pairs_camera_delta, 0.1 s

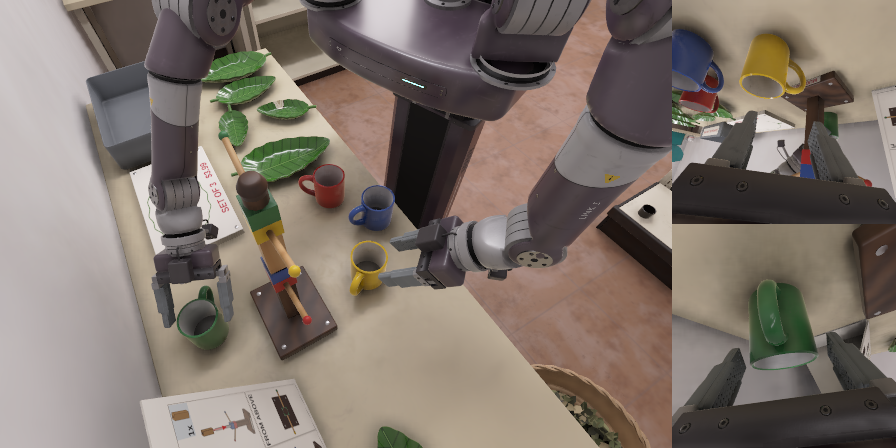R -243 162 645, 9 97 22, 100 -10 2, 94. L 98 62 604, -64 21 73, -35 77 -53, 60. Base. Camera 694, -2 -56 -82

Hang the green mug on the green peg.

R: position x=+0 y=+8 z=+2 rotation rx=-0.1 ry=+0.0 rz=+0.1 grip=+1 | L: position x=+0 y=-1 z=+0 | base forward=+0 left=+0 turn_left=+0.0
